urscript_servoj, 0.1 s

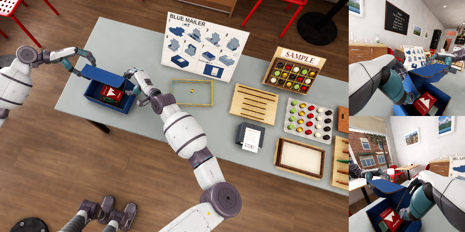R joints 75 44 -75 95 94 -19 18, 752 -1 977, -6 73 -68, 90 33 27, 53, tips 22 21 153, 29 95 154, 6 95 154. L joints 49 37 -20 80 100 -62 -16, 771 219 974, -13 -72 -68, -86 42 -28, 52, tips 22 -22 154, 30 -94 155, 6 -94 155. Torso joints 519. Base. Camera 375 -328 1936, 29 6 -96, 29 -96 2
servoj([1.3058, 0.7716, -1.3009, 1.6546, 1.6409, -0.3260, 0.3095]) # right
rq_move(141) # right
set_thumb([0.022, 0.021, 0.153]) # right
set_index([0.029, 0.095, 0.154]) # right
set_middle([0.006, 0.095, 0.154]) # right
servoj([0.8543, 0.6449, -0.3480, 1.4002, 1.7428, -1.0892, -0.2795]) # left
rq_move(143) # left
set_thumb([0.022, -0.022, 0.154]) # left
set_index([0.030, -0.094, 0.155]) # left
set_middle([0.006, -0.094, 0.155]) # left
set_torso([0.519])
set_base([0.000, 0.000, 0.0000])

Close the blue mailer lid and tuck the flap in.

servoj([1.3031, 0.7841, -1.3199, 1.6785, 1.5855, -0.3003, 0.3674]) # right
rq_move(145) # right
set_thumb([0.023, 0.022, 0.153]) # right
set_index([0.029, 0.094, 0.154]) # right
servoj([0.8306, 0.6486, -0.3401, 1.4179, 1.7489, -1.0839, -0.2867]) # left
rq_move(144) # left
set_thumb([0.023, -0.022, 0.153]) # left
set_middle([0.006, -0.094, 0.154]) # left
set_base([0.000, 0.000, 0.0004])
